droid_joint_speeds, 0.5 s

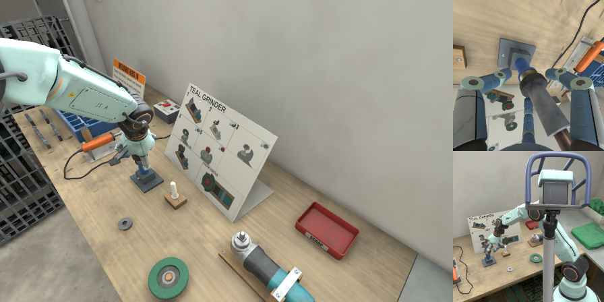R joints -26 33 92 29 34 -74, 493 337 129, 10 41 -91, 21 88 42, 65, tips 0 -40 147, 35 20 147, -35 20 147. Torso joints 249. Base. Camera 277 -270 664, 54 53 -66, 71 -70 1

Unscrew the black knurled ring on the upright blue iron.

[-0.24, -0.12, 0.27, -1.24, -0.51, 2.46, 0.54, 0.000, 0.000, 0.000, 0.000, 0.000, 0.000, 0.000, 0.000, 0.000, 0.000, 0.000, 0.000, 0.000]
